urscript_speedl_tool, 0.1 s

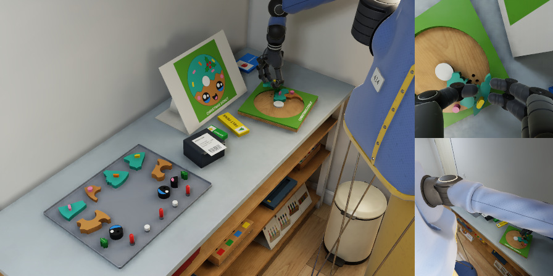R 291 1208 1894, -2 100 2, -48 -3 87, 20, tips 0 -23 159, 15 20 160, -15 19 160. Camera 1276, 1 63 78, 100 -1 0

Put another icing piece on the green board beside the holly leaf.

speedl(in_tool([0.001, 0.000, 0.000, 0.00, 0.00, 0.00]), a=5)
rq_move(247)
set_thumb([0.000, 0.000, 0.000])
set_index([0.000, 0.000, 0.000])
set_middle([0.000, 0.000, 0.000])
